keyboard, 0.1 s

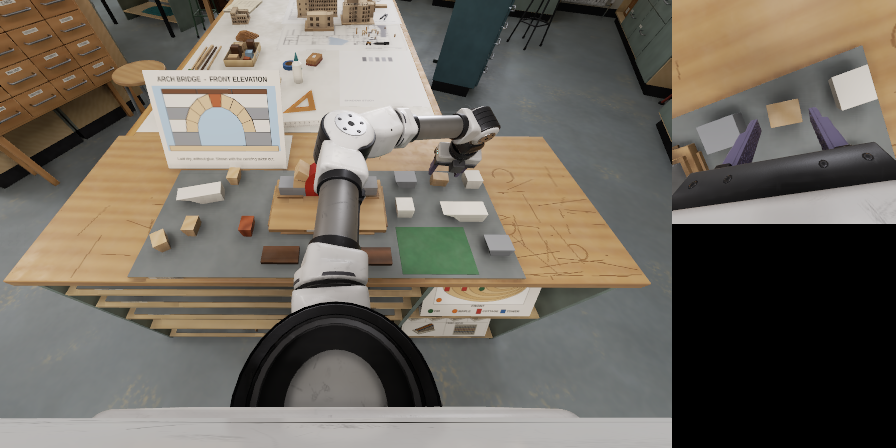R 339 559 593, 4 94 33, 99 0 -13, 68. Base. Head 0 55. Camera 633, 0 82 57, 100 0 0

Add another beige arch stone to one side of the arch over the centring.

> f4 w1
